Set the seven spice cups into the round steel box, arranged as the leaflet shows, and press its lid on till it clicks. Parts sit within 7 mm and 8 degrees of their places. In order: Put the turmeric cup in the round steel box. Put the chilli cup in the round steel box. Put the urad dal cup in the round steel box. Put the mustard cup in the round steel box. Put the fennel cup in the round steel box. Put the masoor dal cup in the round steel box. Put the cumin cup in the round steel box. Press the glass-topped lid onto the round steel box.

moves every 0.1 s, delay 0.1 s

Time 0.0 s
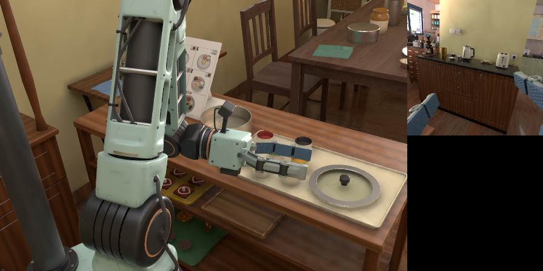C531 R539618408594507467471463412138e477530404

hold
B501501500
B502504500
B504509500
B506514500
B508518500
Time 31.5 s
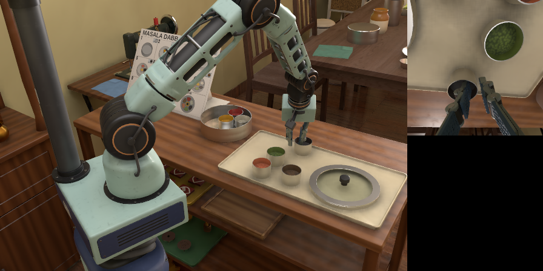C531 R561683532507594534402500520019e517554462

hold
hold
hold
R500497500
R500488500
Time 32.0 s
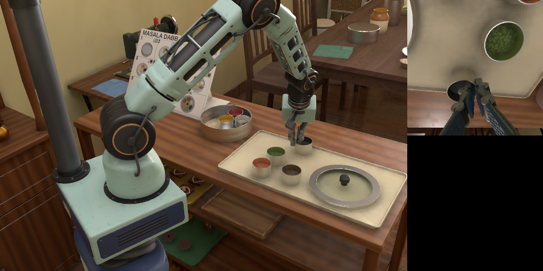C531 R561683532507594534402500520005e517554462

R499476500
R492463504
R484457509500499500500
R472465515500498501500
R461478521
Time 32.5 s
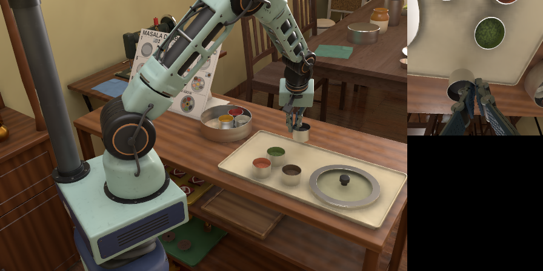C531 R558668534507594534402500519005e510545460

R456491524500498501500
R452497526500498501500
R452500526500498502500
R453500526500498502500
R454500525500498501500
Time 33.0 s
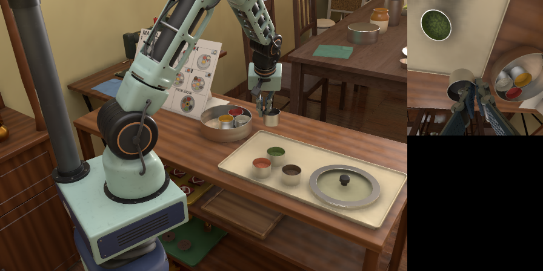C531 R534662548504594535401498516005e498539467

R454501524500498501500
R455504523500498501500
R461507521
R473510515
R485511508
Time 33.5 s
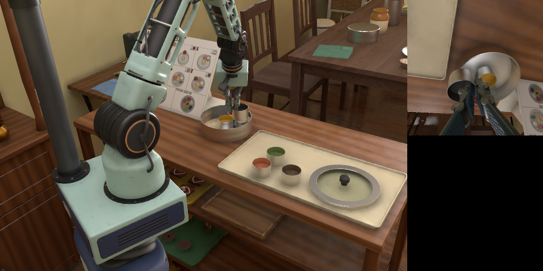C531 R509665563501594534401497513005e488538479

R494508503
hold
hold
hold
hold
R499502499
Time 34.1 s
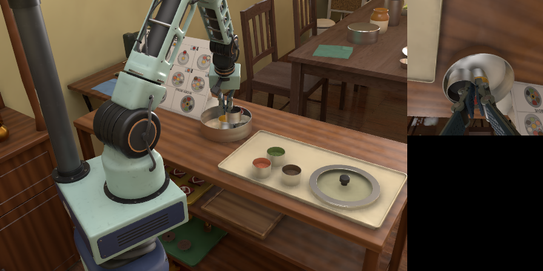C531 R507667564501594535401496513005e488539481

R498505499
R498510499
R499515499
R500519500
R500521500
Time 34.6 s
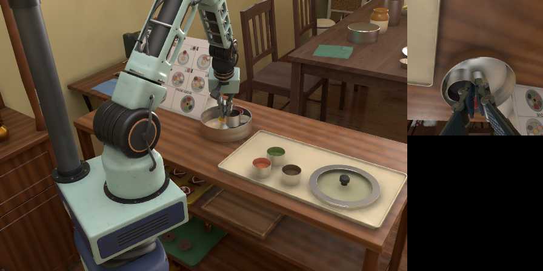C531 R507672564501594535401497513005e489541483

R500520500
R500518499
R500513499
R500508500
hold
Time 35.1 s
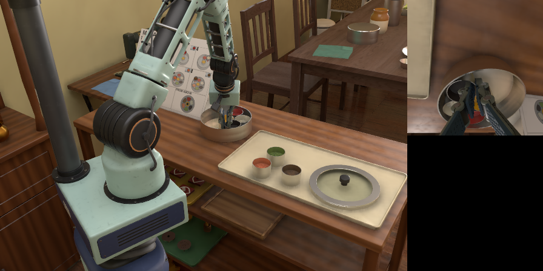C531 R507682564501594535401496513005e492546488

R500501500
hold
hold
R500500500500500500514
hold
hold
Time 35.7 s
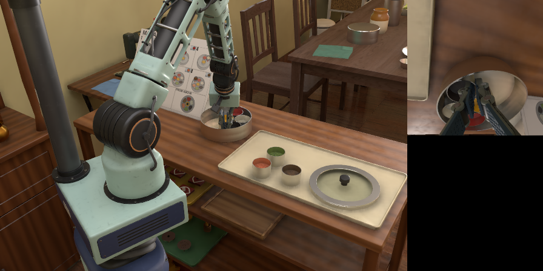C531 R507683564501594535401497513012e492547488

hold
R500493500
R500481500
R506473492500503500500
R516472480500509500500
